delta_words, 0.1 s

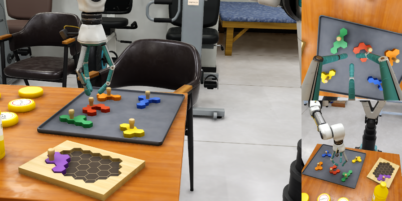R -170 386 1223, -1 100 0, 51 1 86, 30, tips 0 -21 200, 19 11 200, -18 10 199. Camera 478, 0 32 95, 100 -1 0

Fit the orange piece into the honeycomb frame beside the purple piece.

R right 15 down 3 away 82 cw 8 tipright 1 open 1i500500500m500500500
